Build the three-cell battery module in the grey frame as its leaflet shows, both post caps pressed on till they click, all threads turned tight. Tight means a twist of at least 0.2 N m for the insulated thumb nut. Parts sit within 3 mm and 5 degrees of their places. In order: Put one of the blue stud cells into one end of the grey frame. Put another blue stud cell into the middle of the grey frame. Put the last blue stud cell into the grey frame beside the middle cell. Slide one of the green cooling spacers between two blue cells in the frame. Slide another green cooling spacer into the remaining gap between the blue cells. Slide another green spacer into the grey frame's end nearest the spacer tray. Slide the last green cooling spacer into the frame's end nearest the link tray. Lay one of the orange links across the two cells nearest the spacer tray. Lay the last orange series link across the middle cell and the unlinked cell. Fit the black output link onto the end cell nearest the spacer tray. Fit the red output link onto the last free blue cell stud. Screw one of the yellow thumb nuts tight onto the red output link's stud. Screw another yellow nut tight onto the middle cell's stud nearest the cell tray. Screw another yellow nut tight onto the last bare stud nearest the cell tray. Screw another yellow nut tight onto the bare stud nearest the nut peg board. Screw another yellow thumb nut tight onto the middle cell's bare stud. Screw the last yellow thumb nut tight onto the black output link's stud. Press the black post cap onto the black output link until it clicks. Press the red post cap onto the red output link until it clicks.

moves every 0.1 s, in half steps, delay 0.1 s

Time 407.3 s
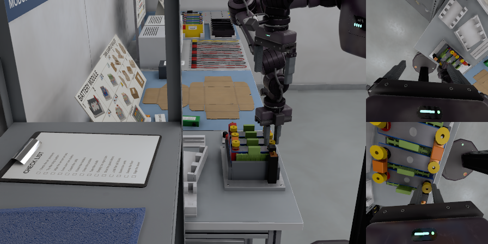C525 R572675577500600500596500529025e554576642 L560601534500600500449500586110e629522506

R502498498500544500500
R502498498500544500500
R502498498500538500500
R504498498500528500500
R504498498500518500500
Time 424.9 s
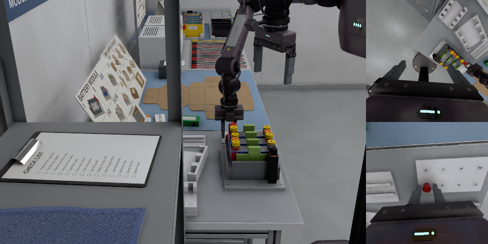C525 R543703645500600500600500500031e568573682 L560601534500600500449500586110e629522506

hold
R502498500500500500479
hold
hold
R502498498
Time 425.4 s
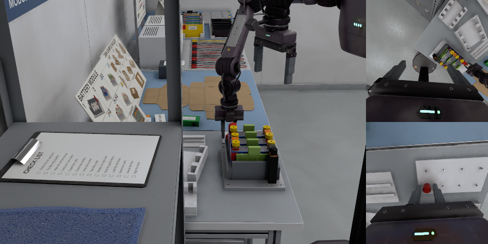C525 R543703645500600500600500500031e568573682 L560601534500600500449500586110e629522506

hold
hold
hold
hold
R504494500
R504486500
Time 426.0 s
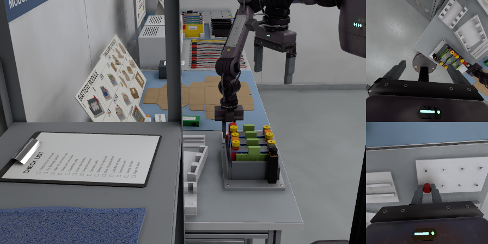C525 R543703645500600500600500500021e568573682 L560601534500600500449500586110e629522506

R502464498
R500442498
R502420498
R503404490
R505400470
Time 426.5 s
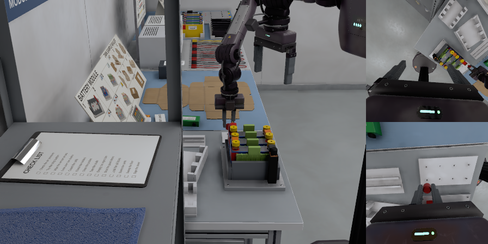C525 R543689645500600500600500500021e572567688 L560601534500600500449500586110e629522506

R505406446502502500500
R503428424502504500500
R505452410500504498500e454494453
R506476418500504498500
R504496440
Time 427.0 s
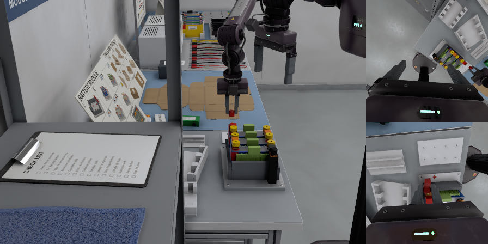C525 R544669627500600500600500498021e571563687 L560601534500600500449500586110e629522506

R505504468
R503504490
hold
R504500500
hold
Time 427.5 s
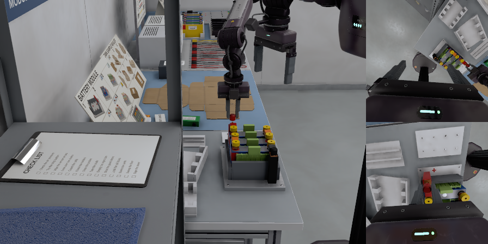C525 R544670621500600500600500497021e566564681 L560601534500600500449500586110e629522506

hold
hold
hold
R504500500
R504504500
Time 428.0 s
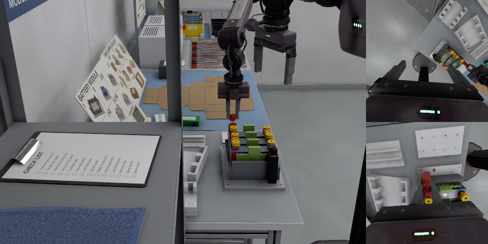C525 R544670621500600500600500497021e566564681 L560601534500600500449500586110e629522506

R504508500
R502510498
R502510498
R502510498
R502510498
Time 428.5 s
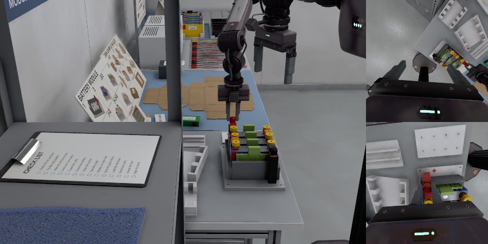C525 R544673621500600500600500497021e565565680 L560601534500600500449500586110e629522506

R504508498
R504508498
R502508498
R502510498
R502510498
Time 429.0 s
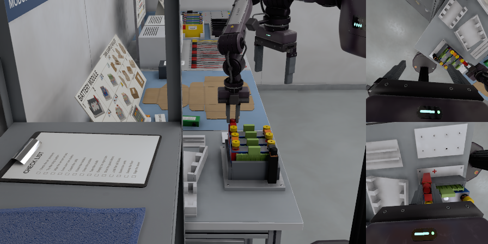C525 R544675621500600500600500497021e565565679 L560601534500600500449500586110e629522506

hold
hold
R504504498
R504500498
R504496498
R504494498
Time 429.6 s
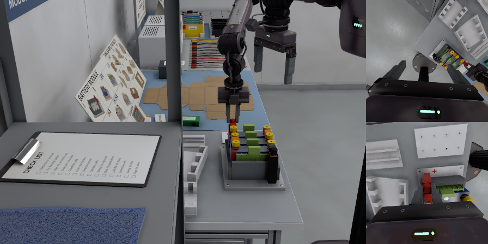C525 R544675621500600500600500497021e565566680 L560601534500600500449500586110e629522506

hold
hold
hold
hold
R502492498500500502510
hold
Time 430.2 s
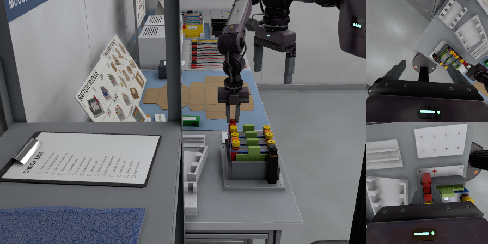C525 R544675621500600500600500497021e565566680 L560601534500600500449500586110e629522506

hold
hold
hold
R506498501
R504498500
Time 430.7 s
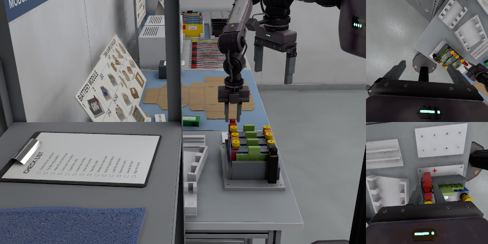C525 R544674621499600500600501497031e565565680 L560601534500600500449500586110e629522506

R502492500
R505472494500500500539
R512446485
R519424472
R524410458e487472485
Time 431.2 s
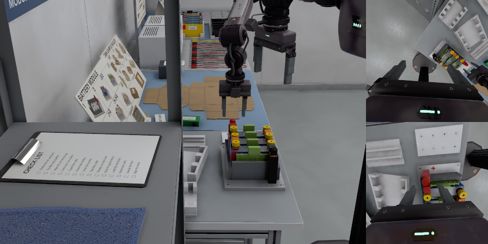C525 R545666618499600500600501497066e566564681 L560601534500600500449500586110e629522506

R520416462
R510434479
R505458494
R502478500
hold
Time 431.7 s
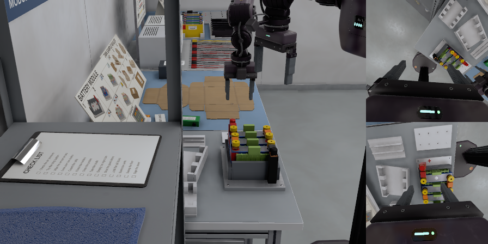C525 R548648612500600500600500497070e565558680 L560601534500600500449500586110e629522506

hold
hold
hold
hold
hold
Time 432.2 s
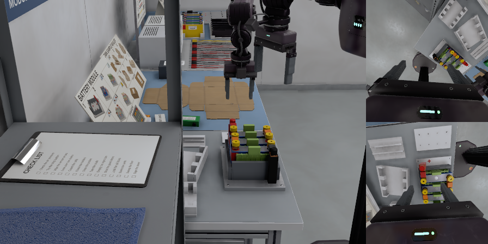C525 R548648612500600500600500497070e565558680 L560601534500600500449500586110e629522506

hold
R504498500
hold
hold
hold
hold
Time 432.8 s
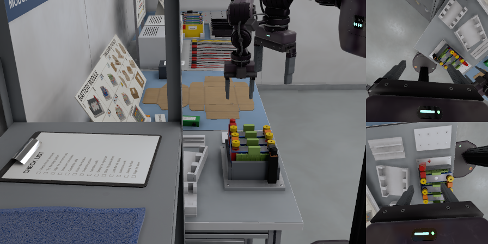C525 R548648612500600500600500497070e565558680 L560601534500600500449500586110e629522506

hold
hold
hold
hold
hold
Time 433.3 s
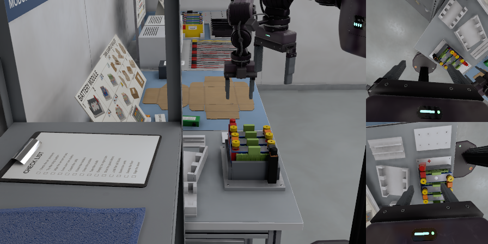C525 R548648612500600500600500497070e565558680 L560601534500600500449500586110e629522506

done
